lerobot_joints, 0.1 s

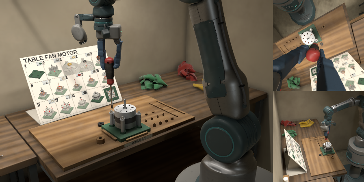R joints -13 12 90 0 76 53, 526 109 278, 3 0 -100, 65 76 2, 31. Torso joints 52. Base. Camera -441 611 579, 78 -51 -35, -56 -83 -2
{"j1.pos": -12.6, "j2.pos": 11.9, "j3.pos": 90.2, "j4.pos": -0.5, "j5.pos": 76.1, "j6.pos": 53.5, "grip.pos": 34, "t1.pos": 52.4, "forward.pos": 0.0, "left.pos": 0.0, "turn_left.pos": 0.0}

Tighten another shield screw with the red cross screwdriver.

{"j1.pos": -12.7, "j2.pos": 11.4, "j3.pos": 90.8, "j4.pos": 0.2, "j5.pos": 76.5, "j6.pos": 22.0, "grip.pos": 25, "t1.pos": 52.5, "forward.pos": -0.1, "left.pos": -0.1, "turn_left.pos": 0.0}
